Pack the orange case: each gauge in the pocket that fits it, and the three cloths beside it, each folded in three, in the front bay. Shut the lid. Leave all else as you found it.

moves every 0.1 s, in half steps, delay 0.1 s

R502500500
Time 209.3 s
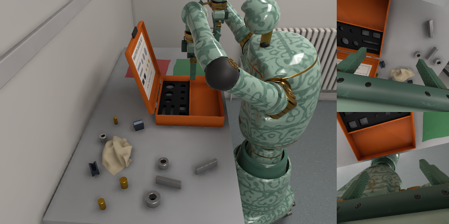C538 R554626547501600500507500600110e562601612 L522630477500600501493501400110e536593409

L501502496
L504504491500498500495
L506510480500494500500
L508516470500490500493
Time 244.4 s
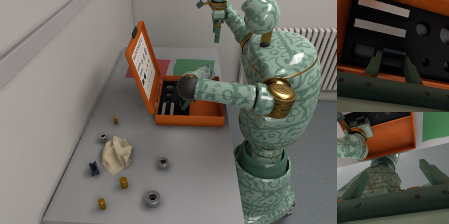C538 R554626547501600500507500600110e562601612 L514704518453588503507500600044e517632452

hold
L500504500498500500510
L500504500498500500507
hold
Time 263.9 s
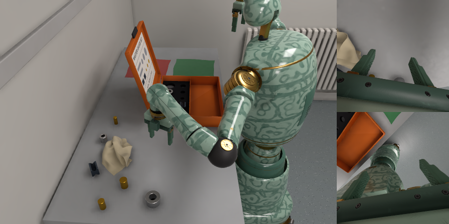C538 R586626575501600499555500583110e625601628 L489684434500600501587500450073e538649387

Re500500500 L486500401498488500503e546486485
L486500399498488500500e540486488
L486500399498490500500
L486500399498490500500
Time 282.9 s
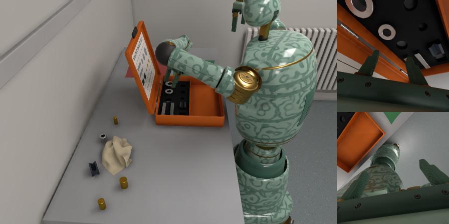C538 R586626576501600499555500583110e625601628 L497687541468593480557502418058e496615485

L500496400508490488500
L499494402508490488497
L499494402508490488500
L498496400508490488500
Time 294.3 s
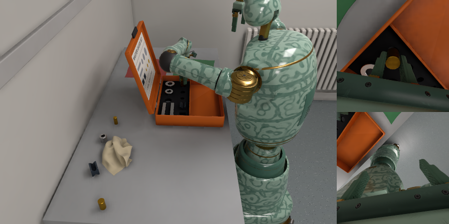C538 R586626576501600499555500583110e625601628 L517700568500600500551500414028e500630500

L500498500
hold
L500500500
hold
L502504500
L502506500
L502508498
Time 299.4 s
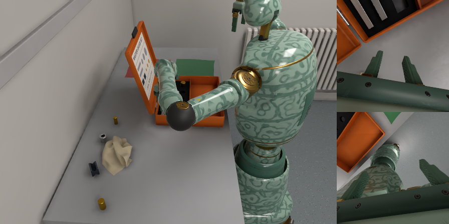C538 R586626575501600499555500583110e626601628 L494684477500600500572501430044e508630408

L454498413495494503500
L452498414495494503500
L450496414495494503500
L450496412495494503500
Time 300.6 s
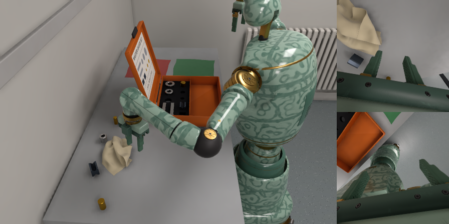C538 R586626575501600499555500583110e626601628 L464682424496600495579500439046e527644392

L450498412495494503503
L450496412495496503500
L450496414495496503500
L450496414495494503500
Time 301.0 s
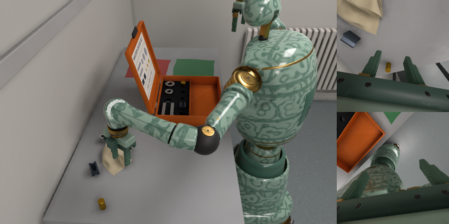C538 R586626575501600499555500583110e626601628 L453682406494600492581500442049e525641393

L450498414495494503500
L453504418495494503500
L456512425
L466530444496498503500
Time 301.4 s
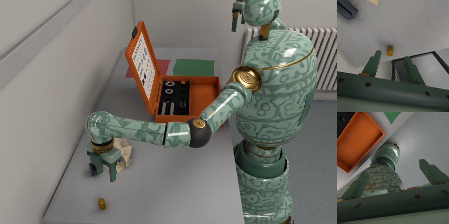C538 R586626575501600500555500583110e626601628 L443683389494599490584500446049e519638397

L474544462
L483548479
L489544488
L493532493
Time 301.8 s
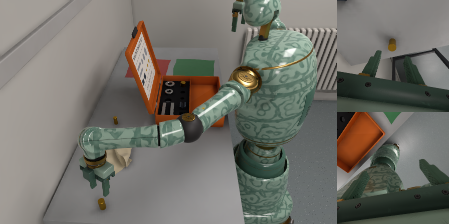C538 R586626575501600500555500583110e626601628 L438691383493599489584500446049e513637402

L497520495
L499510496
hold
hold
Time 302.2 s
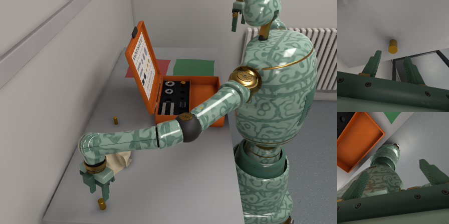C538 R586626575501600500555500583110e625601628 L437695382493599488584500446049e512638403

hold
hold
hold
L500500502
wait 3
L500504500
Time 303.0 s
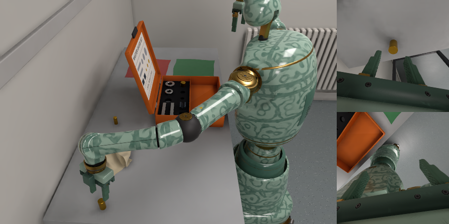C538 R586626575501600500555500583110e625601628 L437696382493599488584500446049e512638403

L500510500500500500497
L500518500
L500526498500500500496
L500536498
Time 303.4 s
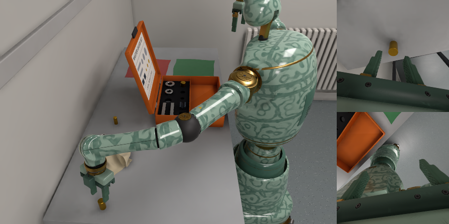C538 R586626575501600500555500583110e625601628 L437699382493599488584500446042e512638404

L502540498
L502538498
L502532498500500502497
L500522500
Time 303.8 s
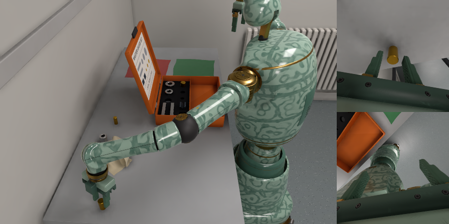C538 R586626575501600500555500583110e625601628 L437707382493599488584500446039e510640405

L500512500500500500500
L500504500
hold
hold
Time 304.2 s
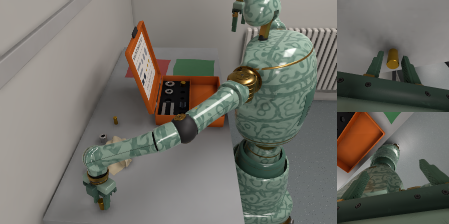C538 R586626576501600499555500583110e626601628 L437709381493599488584500446039e510641406

L502498500500500500461
hold
hold
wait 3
L502494502
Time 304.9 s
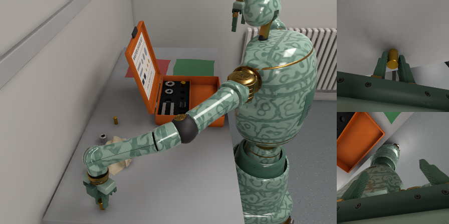C538 R586626575501600500555500583110e625601628 L437709381493599488584500446023e510641405

L502486502
L505476503
L507466505
L509452506
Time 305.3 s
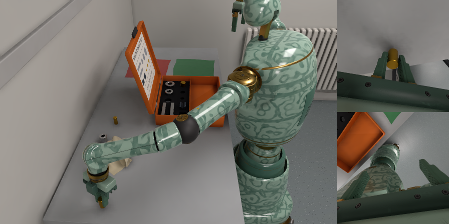C538 R586626575501600500555500583110e625601628 L438706382493599488584500446023e511640404

L512442508
L515434511
L518432519
L522436530
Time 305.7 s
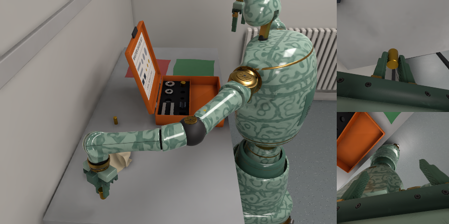C538 R586626575501600500555500583110e625601628 L440694384492599488584500446023e515638400

L529448543500502500500
L534464558500504500500
L541480569
L544490577502504498500
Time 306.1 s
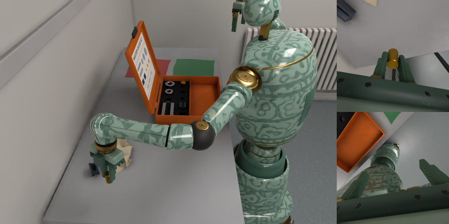C538 R586626575501600500555500583110e625601628 L446684394491599488583500445023e522639395

L545496583502506498500
L546500585502506498500e518510488
L546500585502506500500e513510491
L545500583502506500500e507506494
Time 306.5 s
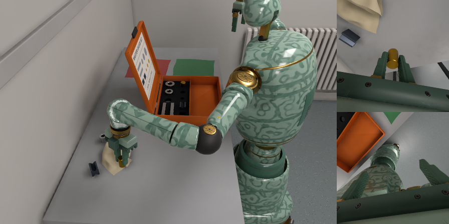C538 R586626575501600500555500583110e625601628 L456684410491599488581500442023e527640392

L548500584502506498500e502500498
L548500584502506498500e494500501
L546500585502506498500e491498506
L546500585e486496509
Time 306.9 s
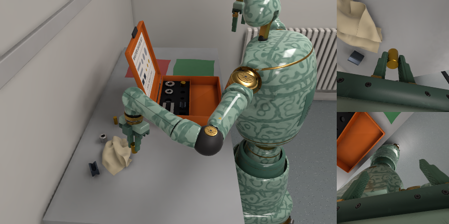C538 R586626575501600500555500583110e625601628 L465684428491599489579500438023e527641392

L548500584500506500500e482494512
L548500584500506500500e477492515
L546500585502506498500e471490520
L546500585502506498500
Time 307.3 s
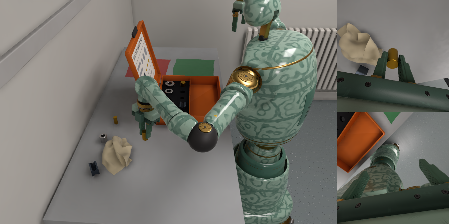C538 R586626575501600500555500583110e625601628 L474684445490599489577500436023e524640394

L546500587
L548500586502506498500
L548498584502506498500
L546498585502506500500e448478547
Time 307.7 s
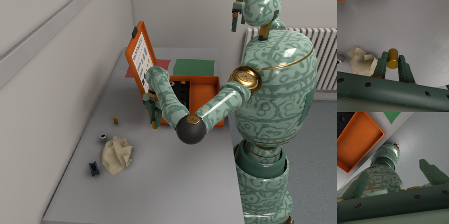C538 R586626576501600500555500583110e625601628 L484684462490599489574500433023e515637400

L544500585500506500500e446472556
L542500585500508500500e446478564
L540502588502508498500e446482574
L537502590502508498500
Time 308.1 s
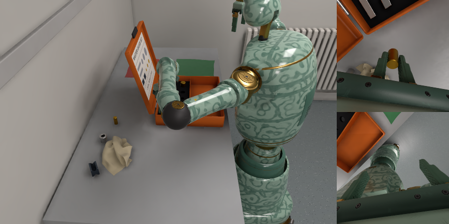C538 R586626576501600500555500583110e625601628 L492684480489599489571500429023e504632412

L533500591502508498500
L531500592502510500500
L531502592502510500500
L531502592502510500500
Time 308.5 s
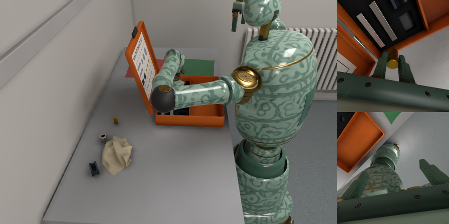C538 R586626576501600500555500583110e625601628 L499684499489599490566500425023e494629430

L531502592502510498500
L529502592500510498500
L529502592500510500500
L531502592502510500500
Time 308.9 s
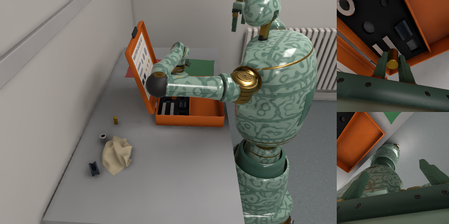C538 R586626576501600500555500583110e625601628 L504685518489599491561499421023e489628451

L531502592502508500500
L531500592502508500500
L530502590502510500500
L530504586502510500500
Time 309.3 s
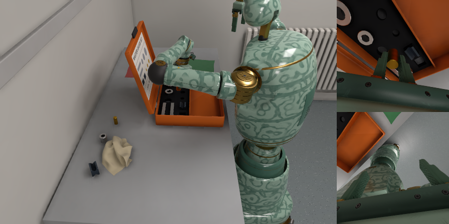C538 R586626576501600500555500583110e625601628 L510685536488599492556500417023e490628472

L527510580500508500500
L521522561500506500500
L514534538502506500500
L508542519
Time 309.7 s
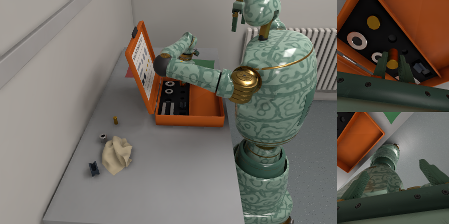C538 R586626576501600500555500583110e625601628 L515688551487599492552500414023e494629488

L505544505
L502538502
L502532500
L502524500e500524502
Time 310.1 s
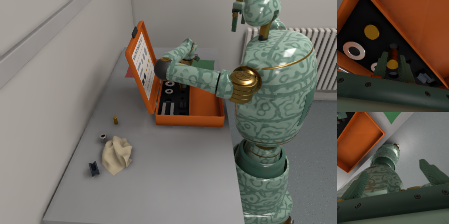C538 R586626576501600499555500583110e625601628 L515697552487599493551501414023e494634490

L502516500
L502506500
hold
hold
